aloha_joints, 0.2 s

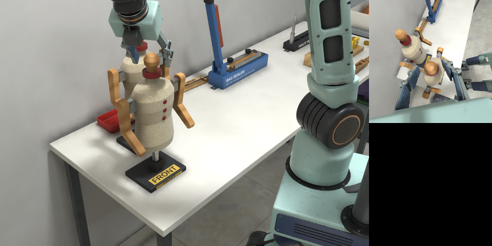R joints -47 9 -28 96 -30 83 105, 458 3 365, 9 -57 -82, -99 -16 0, 70. Torso joints 284. Camera 28 842 799, 31 -77 -55, -92 -38 1
[-0.816, 0.165, -0.493, 1.678, -0.528, 1.449, 1.832, 0.50, 0.284]

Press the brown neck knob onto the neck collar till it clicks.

[-0.816, 0.146, -0.488, 1.602, -0.533, 1.530, 1.788, 0.50, 0.284]
